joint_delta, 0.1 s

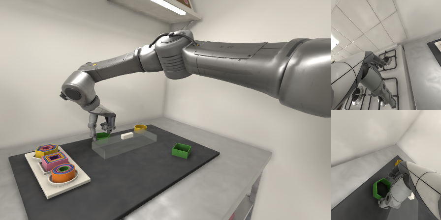R joints 88 58 -109 47 -96 83 -72, 711 -547 38, -1 0 -100, -19 -98 0, 37, tips 12 13 134, 16 85 135, 7 47 79, -11 43 71. L joints 86 35 -57 105 58 -100 79, 674 0 254, 0 0 -100, -100 0 0, 104, tips 9 10 133, 25 -112 135, 7 -113 135, -11 -113 131. Torso joints 669. Base. Camera 291 8 320, 27 -93 -23, -95 -30 9

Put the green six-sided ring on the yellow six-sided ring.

R517507501510499514496484t501511499i501491499m500500497r500500498 L500500500501500500500500 B500500500
